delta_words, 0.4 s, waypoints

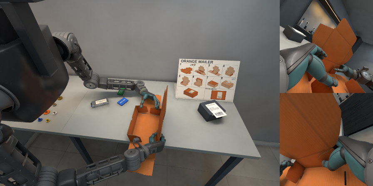R 85 713 448, 16 34 93, 98 7 -19, 7, tips 16 38 122, 21 59 124, 4 60 124, -13 59 122. L 42 668 629, -17 21 -96, -95 24 22, 84, tips 21 2 125, 21 -98 126, 4 -97 125, -10 -100 122. Base. Camera 1607, -2 66 75, 100 2 0

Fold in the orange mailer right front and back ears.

R left 7 near 10 tipaway 0 open 18t500486501i500513500m500513500r500513500 L left 2 down 5 tipleft 1 open 2t494501500i500500500m500501500r498501500 B500500500
